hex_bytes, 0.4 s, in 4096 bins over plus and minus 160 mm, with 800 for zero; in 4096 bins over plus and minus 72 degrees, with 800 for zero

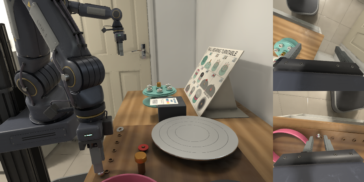R -116 278 362, 0 100 0, -10 0 100, 33. L -106 62 1107, 0 100 0, -20 0 98, 110. Base. Camera 329, -2 28 96, 100 8 0

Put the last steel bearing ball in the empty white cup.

81680186E800800800B44800800800800800800000800800800
